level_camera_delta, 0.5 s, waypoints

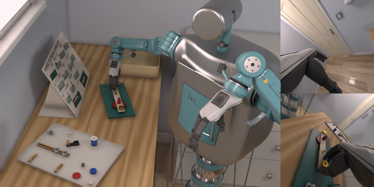R -82 1134 1779, -1 100 0, -24 -1 -97, 23, tips 15 28 125, 24 65 126, 6 66 126. L 215 684 839, 0 100 0, 76 0 65, 96, tips 15 12 123, 21 -106 124, 4 -106 125. Base. Camera 1188, 3 55 83, 100 -5 0

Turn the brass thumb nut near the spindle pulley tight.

R501499500500486499480t501513497i499492498m500493498 L500500500
